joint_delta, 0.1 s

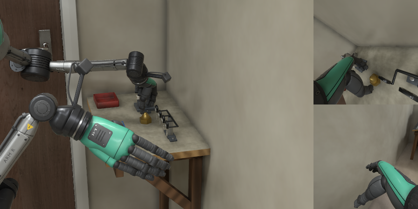R joints 7 23 4 141 11 -82 89, 493 -243 248, 65 50 -57, 58 -81 -6, 96, tips 15 -12 123, 21 106 124, 4 106 125, -13 107 122, -28 104 102. L joints 40 46 -33 86 13 -97 76, 538 440 59, -10 12 -99, -45 -89 -6, 52, tips 15 -14 124, 24 -80 125, 6 -82 125, -10 -41 58, -22 -40 53. Torso joints 270. Base. Camera 432 -1109 692, 9 92 -37, 100 -9 0

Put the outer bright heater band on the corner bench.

R500500500501500499500500 L464537579565529470583507t501504500i500497500m500497500r500501505l500500504 B500500500
